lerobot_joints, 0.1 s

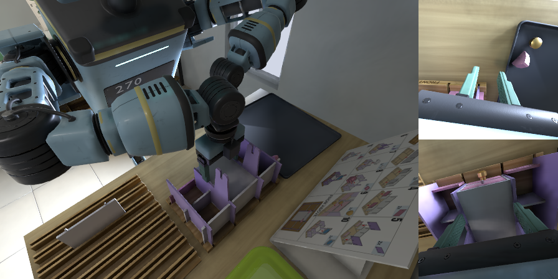R joints 127 14 -94 89 -85 88 -106, 516 -18 878, 0 0 -100, 0 100 0, 91. L joints 145 31 -122 127 -85 63 -101, 386 129 821, -1 1 -100, 18 98 1, 35. Torso joints 336. Base. Camera 746 -237 1322, -53 43 -73, 66 75 -4
{"right_j1.pos": 127.1, "right_j2.pos": 14.3, "right_j3.pos": -93.7, "right_j4.pos": 89.0, "right_j5.pos": -85.0, "right_j6.pos": 87.6, "right_j7.pos": -105.6, "right_grip.pos": 83, "left_j1.pos": 144.6, "left_j2.pos": 30.9, "left_j3.pos": -122.3, "left_j4.pos": 127.4, "left_j5.pos": -85.3, "left_j6.pos": 63.0, "left_j7.pos": -100.7, "left_grip.pos": 32, "t1.pos": 336.1, "forward.pos": 0.0, "left.pos": 0.0, "turn_left.pos": 0.0}

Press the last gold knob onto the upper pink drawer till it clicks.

{"right_j1.pos": 127.0, "right_j2.pos": 14.3, "right_j3.pos": -93.8, "right_j4.pos": 89.0, "right_j5.pos": -85.2, "right_j6.pos": 87.5, "right_j7.pos": -105.6, "right_grip.pos": 83, "left_j1.pos": 142.3, "left_j2.pos": 32.9, "left_j3.pos": -121.4, "left_j4.pos": 120.9, "left_j5.pos": -71.7, "left_j6.pos": 70.0, "left_j7.pos": -116.5, "left_grip.pos": 32, "t1.pos": 336.2, "forward.pos": 0.1, "left.pos": 0.0, "turn_left.pos": 0.0}
